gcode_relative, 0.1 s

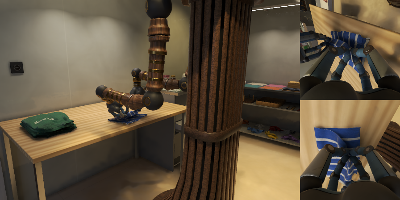R 588 -87 876, -5 -1 -100, -85 53 4, 11, tips 0 -16 174, 12 1 172, -1 15 173, -14 -2 173. L 545 95 875, 11 -71 -70, -82 33 -47, 1, tips 0 13 175, 10 1 173, 0 -7 172, -10 4 174. Base. Camera -629 1035 1319, 68 -70 -22, -72 -70 0

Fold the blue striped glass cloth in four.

T1 G91 G1 X-3.5 Y-1.4 Z-2.0 A0.1 B0.5 C0.0 S0.0
T2 G91 G1 X-4.0 Y-0.3 Z-2.0 A-0.1 B-0.5 C0.0 S0.0
